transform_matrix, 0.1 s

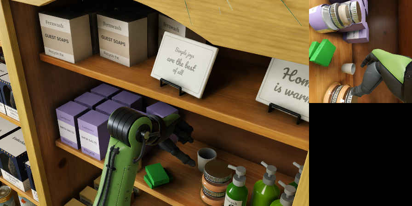R 695 -317 110, 38 -62 -69, 87 48 5, 47, tips 15 5 124, 15 89 126, 6 44 73, -10 40 65. Camera 97 -580 617, 74 45 -50, 52 -85 0
matrix: -0.304 0.873 0.380 0.695 0.617 0.485 -0.621 -0.317 -0.726 0.046 -0.686 0.110; gripper: 0.047; thumb: 0.015 0.005 0.124; index: 0.015 0.089 0.126; middle: 0.006 0.044 0.073; ring: -0.010 0.040 0.065

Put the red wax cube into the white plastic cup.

matrix: -0.316 0.883 0.348 0.666 0.623 0.469 -0.626 -0.323 -0.716 0.019 -0.698 0.120; middle: 0.006 0.044 0.074; ring: -0.010 0.040 0.066
